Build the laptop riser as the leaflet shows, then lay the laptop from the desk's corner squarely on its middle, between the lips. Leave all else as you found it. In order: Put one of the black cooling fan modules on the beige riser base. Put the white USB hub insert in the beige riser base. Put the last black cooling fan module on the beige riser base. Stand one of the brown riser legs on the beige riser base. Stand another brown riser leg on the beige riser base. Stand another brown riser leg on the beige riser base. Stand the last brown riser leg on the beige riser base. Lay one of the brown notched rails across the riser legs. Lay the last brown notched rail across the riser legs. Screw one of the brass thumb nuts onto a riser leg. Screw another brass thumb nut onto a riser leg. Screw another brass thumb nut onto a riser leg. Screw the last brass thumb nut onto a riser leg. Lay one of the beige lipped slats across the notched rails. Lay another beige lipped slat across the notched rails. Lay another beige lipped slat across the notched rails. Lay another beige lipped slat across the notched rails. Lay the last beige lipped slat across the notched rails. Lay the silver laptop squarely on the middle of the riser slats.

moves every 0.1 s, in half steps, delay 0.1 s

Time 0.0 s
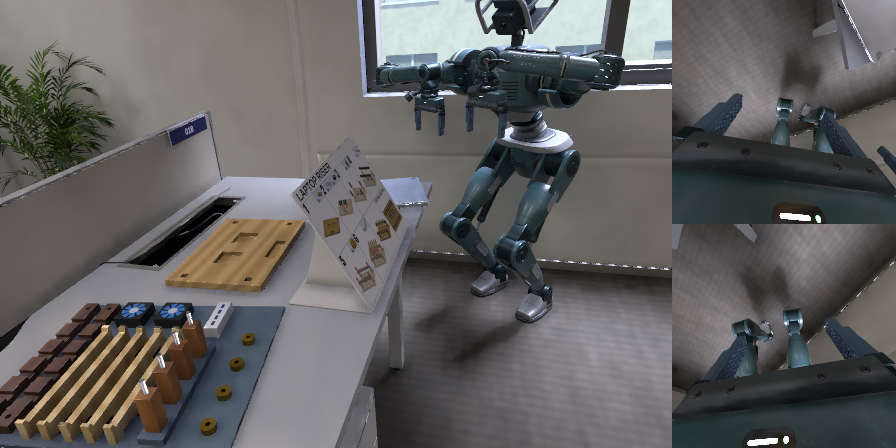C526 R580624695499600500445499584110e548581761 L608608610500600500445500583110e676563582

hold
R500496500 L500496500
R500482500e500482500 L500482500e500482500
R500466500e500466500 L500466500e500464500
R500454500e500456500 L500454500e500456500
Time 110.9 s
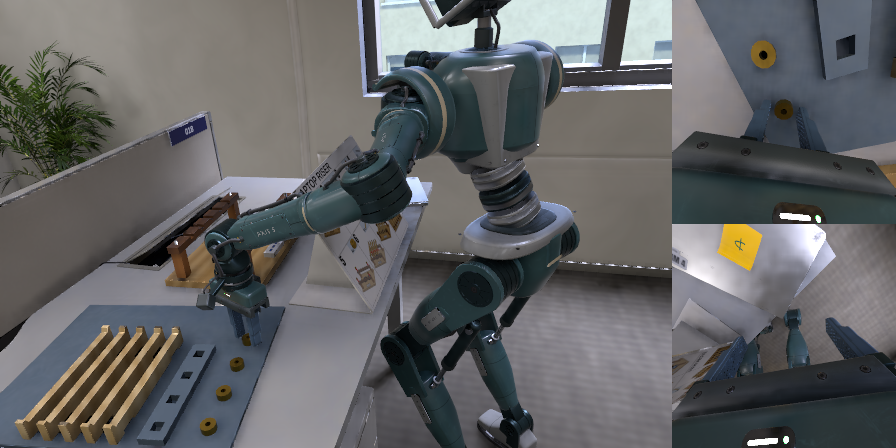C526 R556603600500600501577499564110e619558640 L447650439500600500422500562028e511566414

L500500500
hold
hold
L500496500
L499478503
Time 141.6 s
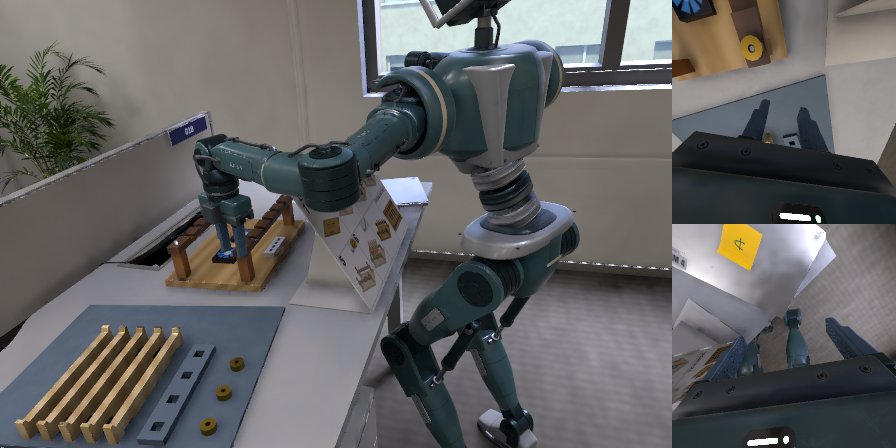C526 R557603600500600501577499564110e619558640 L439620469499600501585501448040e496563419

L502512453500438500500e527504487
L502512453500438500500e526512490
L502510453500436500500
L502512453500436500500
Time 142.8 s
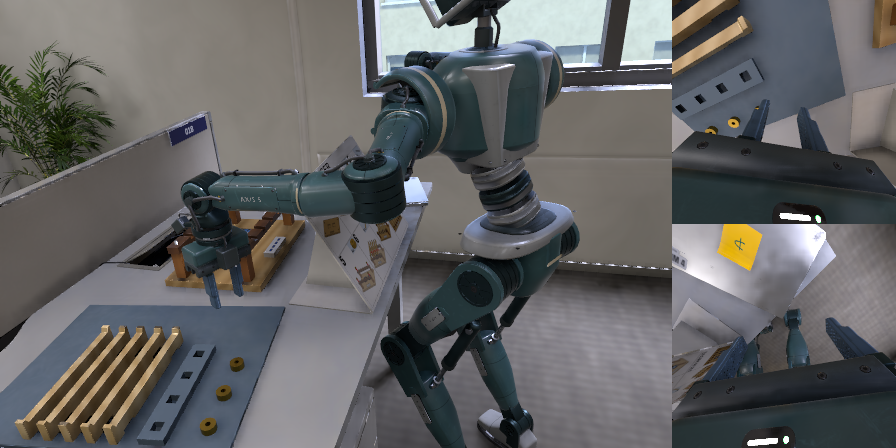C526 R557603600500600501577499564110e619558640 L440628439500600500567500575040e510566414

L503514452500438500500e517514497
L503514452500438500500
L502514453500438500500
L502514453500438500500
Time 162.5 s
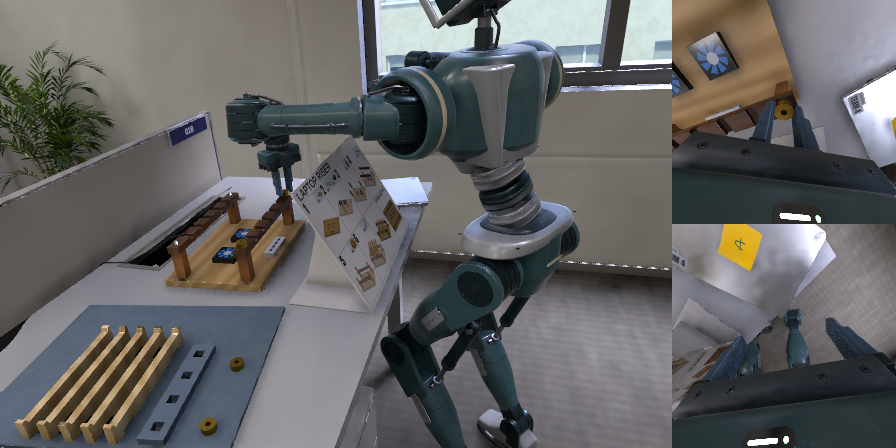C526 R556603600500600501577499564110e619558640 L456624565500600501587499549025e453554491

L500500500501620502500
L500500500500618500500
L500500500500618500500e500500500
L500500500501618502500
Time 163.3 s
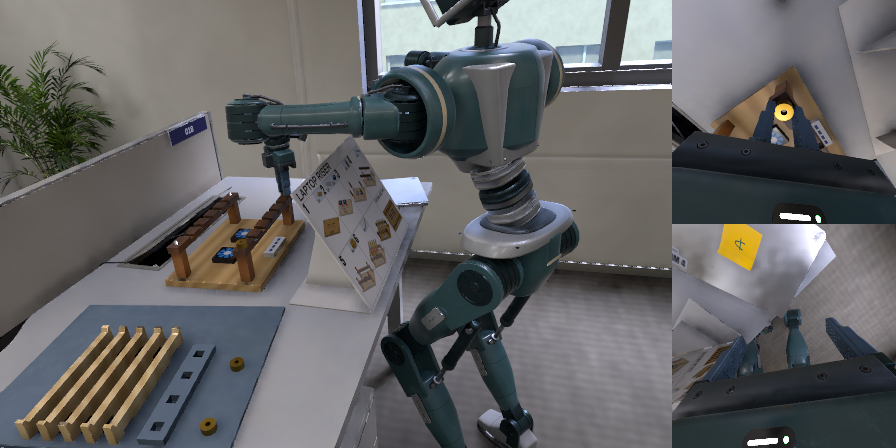C526 R557603600500600501577499564110e619558640 L456625565501600501538500408025e453555491

L500502500501618502500e501496502
L500502500501618502500
L500500500501618502500
L500500500501618502500
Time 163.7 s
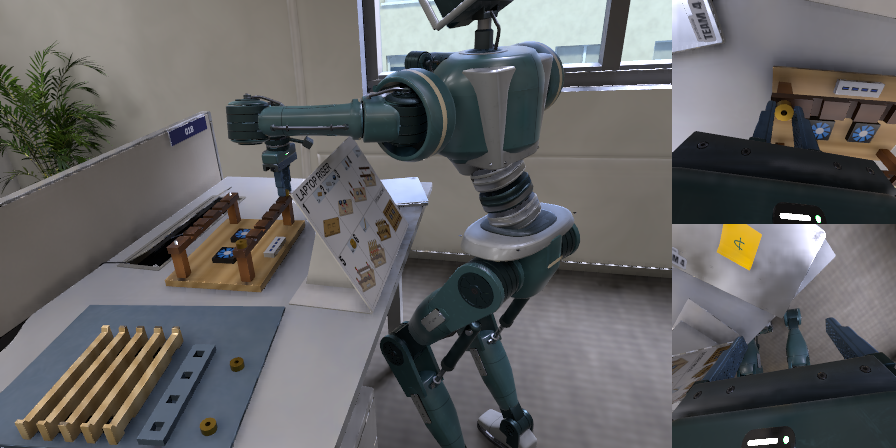C526 R557603600500600501577499564110e619559640 L456625565500600501451501413024e453555491

L498500501501618502500e500498500
L498500501501612502500
L498500501500570500500
L500500500500524500500
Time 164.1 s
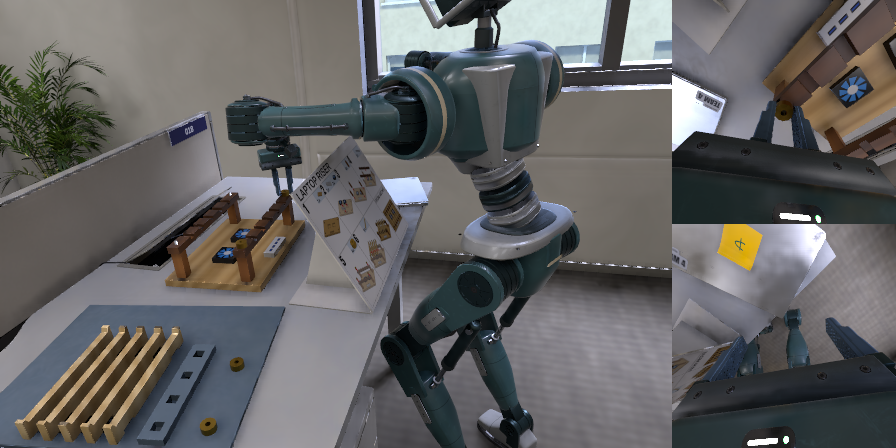C526 R556603600500600501577499564110e619558640 L456625565501600501402501479023e453556491

hold
hold
L500500500500450500510
L500500500500400500509e500498500
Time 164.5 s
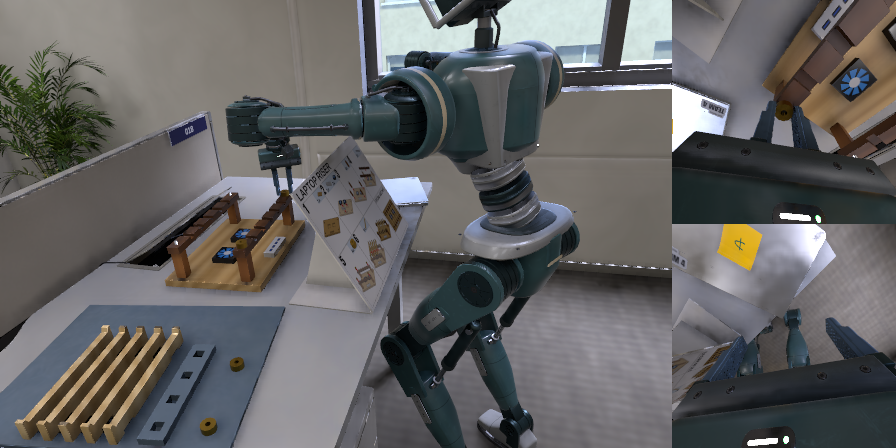C526 R557603600500600501577499564110e619558640 L456625565501600501403501476023e453556491

L500500500500382500500
L501500502500382500500e500496504
L500502500499382498500
L500500500499382498500
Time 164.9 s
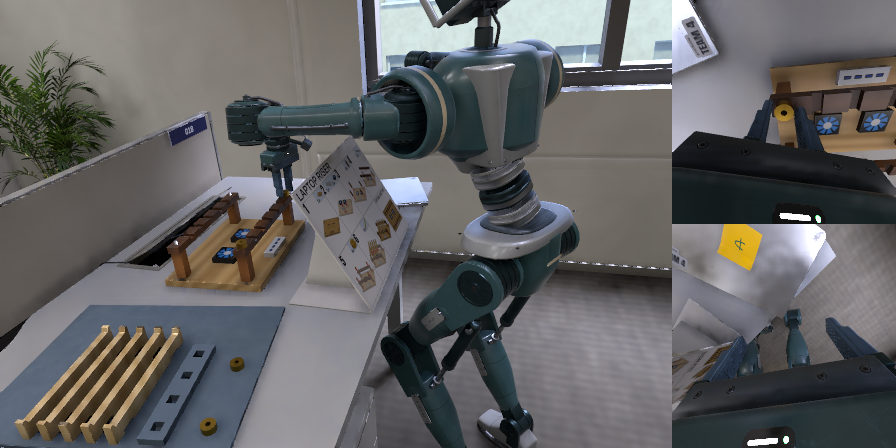C526 R556603600500600501577499564110e619558640 L456625565500600501456501410032e453555491

L500500500500382500500e500498500
L500500500500380500500
L500500500500380500500e501492502
L500502500499382498500
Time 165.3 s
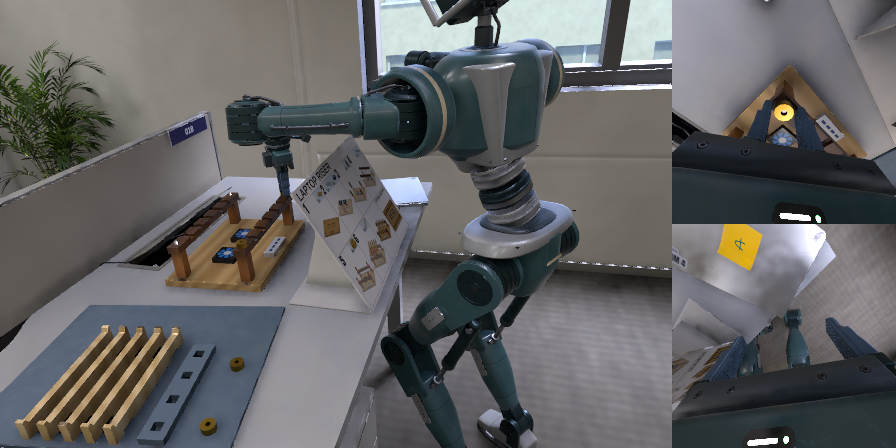C526 R557603600500600501577499564110e619558640 L456625565500600501544500410032e453555491

L500498500501382497500
L499498498500382500500
L499500498500382500500e500496500
L501502502499382498500
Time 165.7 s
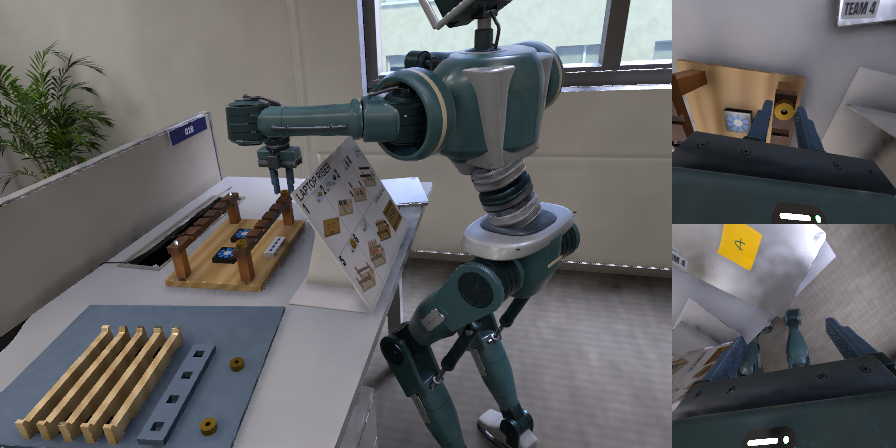C526 R556603600500600501577499564110e619558640 L456625565500600501599500489032e453555491

L501500502499380498500
L500500500500380500500e500498500
L500500500502382499500
L500500500502382499500e501492502
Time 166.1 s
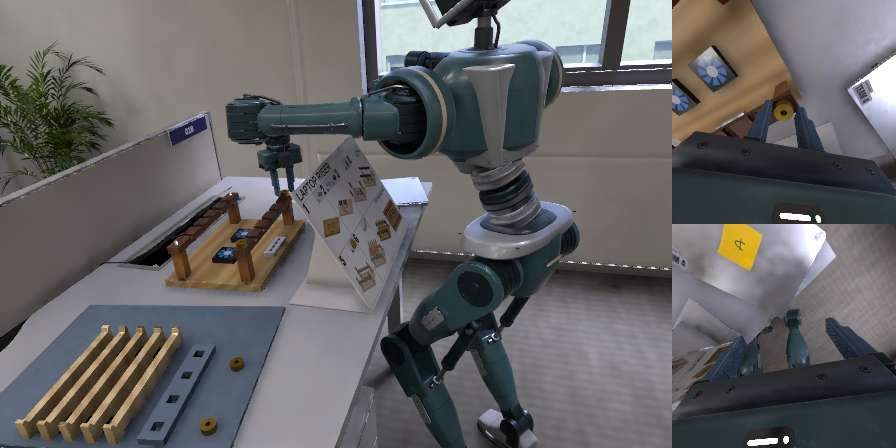C526 R556603600500600501577499564110e619558640 L456625565500600501578500563032e453555491

L500502500499382498500
L500498500499382498500
L500500500500382500500
L499500498500382500500e500496500
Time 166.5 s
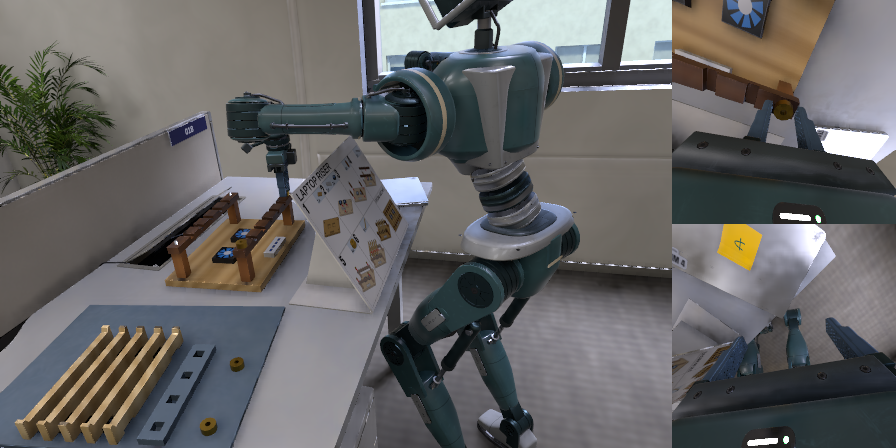C526 R557603600500600501577499564110e619559640 L456625565500600501488499599032e453554491

L500500500500382500500
L500500500502390499500
L500502500502430499500
L500500500500484500484
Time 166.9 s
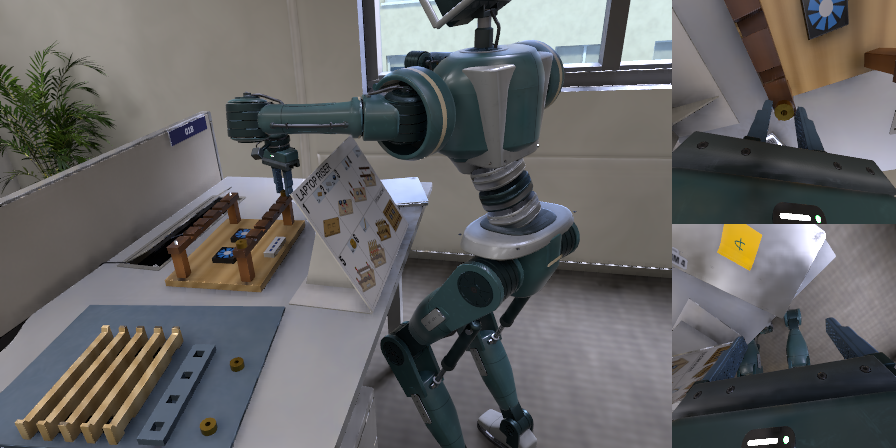C526 R556603600500600501577499564110e619558640 L456625565500600501424500565032e453554491

L500500500500546500500e500496504
L500500500500594500500
L500500500500616500500
L500500500501618502500e500502500
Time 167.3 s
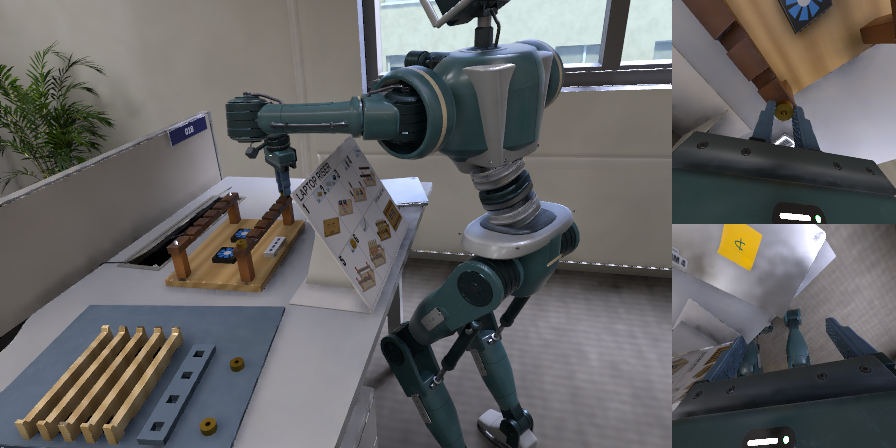C526 R556603600500600501577499564110e619558640 L456625565501600501472500596025e453554491

L500500500501618502500
L500500500501620502500e500500500
L500500500501620502500
L500500500501618502500
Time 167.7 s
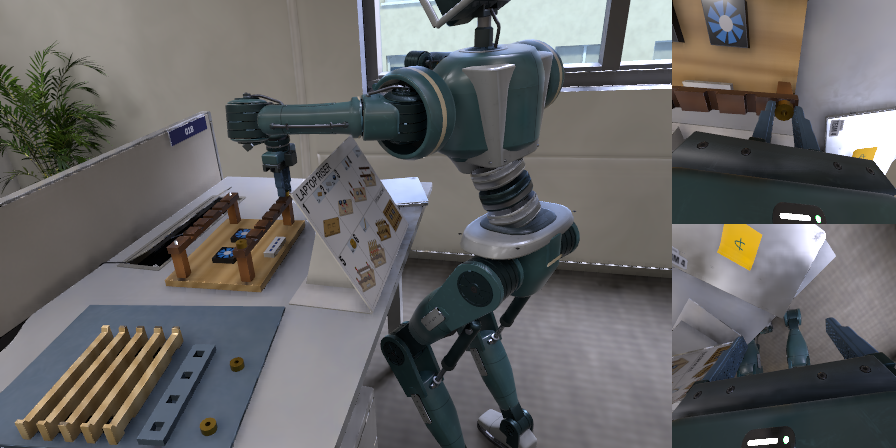C526 R556603600500600501577499564110e619558640 L456625565500600501549499587025e453554491

L500500500500618500500e500500500
L500500500500618500500
L500500500501618502500
L500500500501618502500e500500500
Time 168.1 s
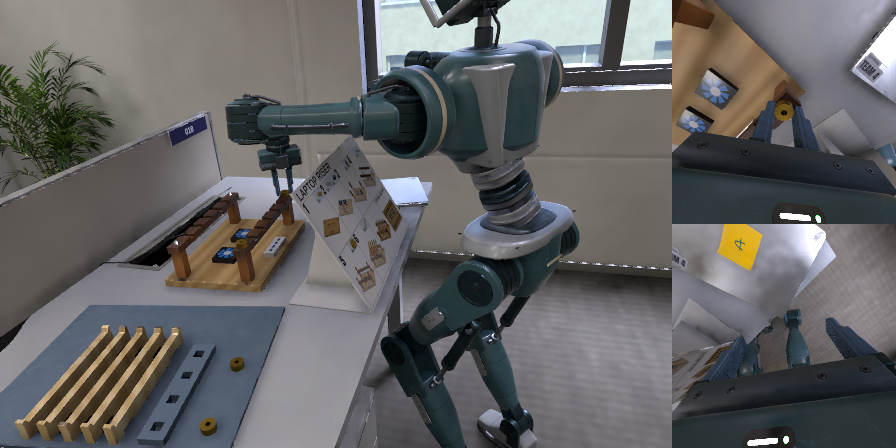C526 R556603600500600501577499564110e619558640 L456625565501600501599499517025e453555491

L500500500501620502500
L501500502499620503500
L500500500501618502500e501494502
L498500501501618502500
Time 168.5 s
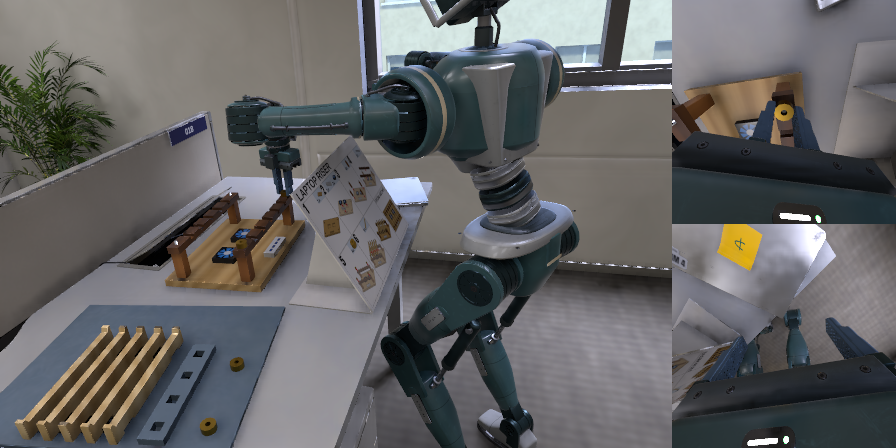C526 R557603600500600501577499564110e619558640 L456625565501600501567500425025e453555491

L498500501501618502500
L498500501501618502500
L500500500501620502500e500498500
L501500502501620502500
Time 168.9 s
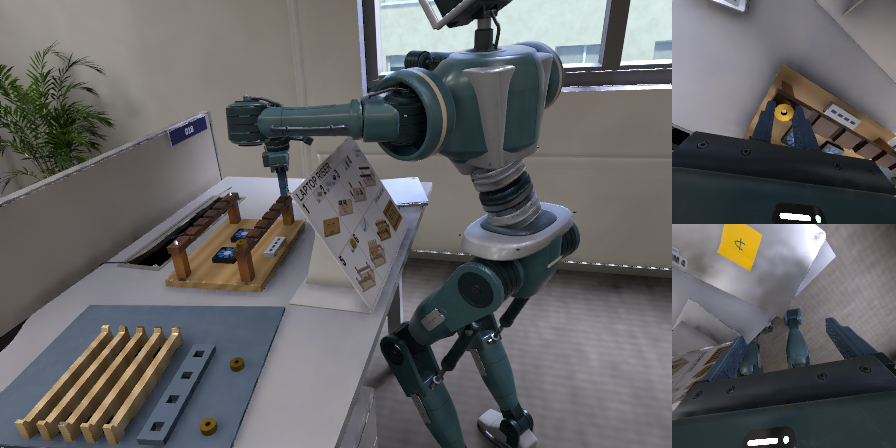C526 R556603600500600501577499564110e619559640 L456625565501600500494500400025e453555491

L501500502501618502500
L500500500502618499500e500500500
L500500500502618499500
L500500500502610499500
